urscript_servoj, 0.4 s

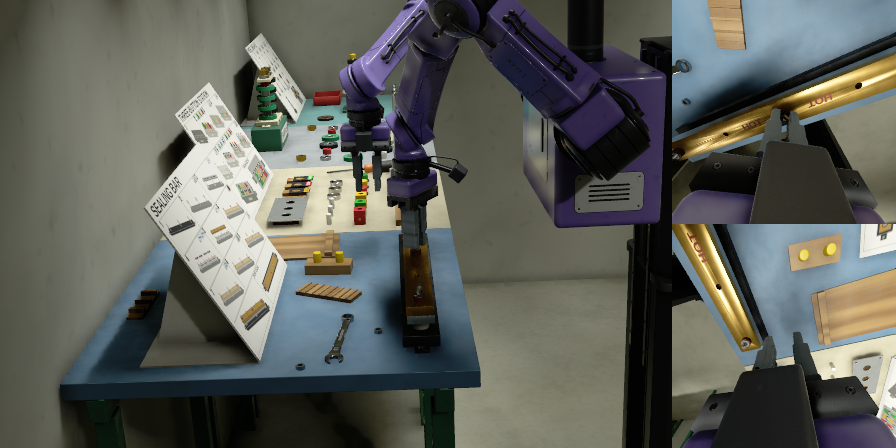R joints 145 41 34 120 -39 -73 -12, 430 -200 146, 0 0 -100, 100 -9 0, 26. L joints 141 0 47 118 -31 -49 53, 349 -3 93, 0 0 -100, -57 -82 0, 12. Torso joints 709. Base. Camera 400 1592 655, 5 -95 -31, -100 -4 -6
servoj([2.5263, 0.7107, 0.5942, 2.0981, -0.6878, -1.2755, -0.2178]) # right
rq_move(184) # right
servoj([2.4579, -0.0007, 0.8257, 2.0583, -0.5393, -0.8589, 0.9323]) # left
rq_move(222) # left
set_torso([0.709])
set_base([0.000, 0.000, 0.0000])

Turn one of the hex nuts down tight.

servoj([2.5258, 0.7096, 0.5943, 2.0978, -0.6875, -1.2756, -0.2175]) # right
servoj([2.2780, 0.1499, 0.9465, 2.0622, -0.7623, -1.0411, 0.2732]) # left
rq_move(233) # left
